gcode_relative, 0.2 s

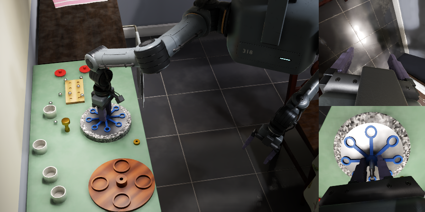R 282 -574 913, 0 0 -100, 100 -10 0, 30. L 161 34 789, 26 -38 -89, -15 -92 35, 94. Base. Camera 1464 86 2193, -69 -25 -68, -34 94 0

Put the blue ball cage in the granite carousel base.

T1 G91 G1 X0.0 Y-0.1 Z-3.1 A0.0 B0.0 C0.0 S42.3
